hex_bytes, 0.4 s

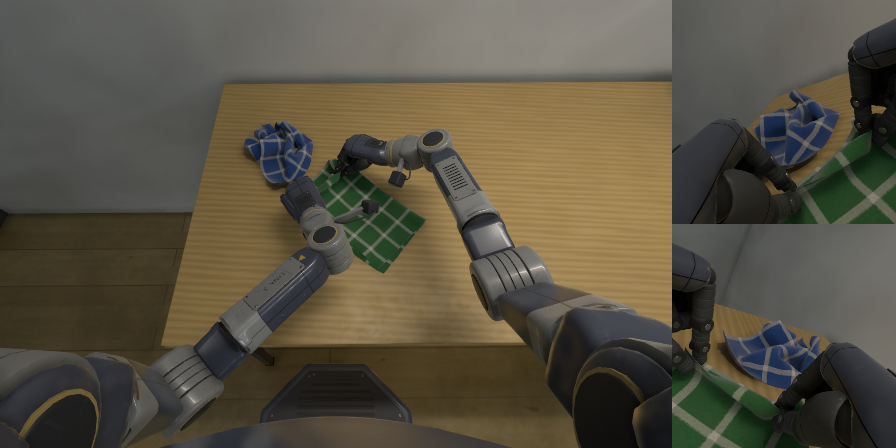R 14 637 509, -47 88 3, -75 -42 51, 0, tips 12 44 125, 17 55 127, 6 45 63, -10 43 56, -22 42 51. L -61 636 434, -4 87 49, 50 44 -75, 0, tips 15 -39 125, 16 -53 126, 6 -45 63, -10 -43 56, -22 -42 51. Base. Head 0 60. Camera 1479, 0 87 50, 100 0 0

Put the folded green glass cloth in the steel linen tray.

8038197F64DC76C702FFF8008008008008008008008008008008008008008008008087EC7F1B0E776907FFF800800800800800800800800800800800800800800800800800800800800
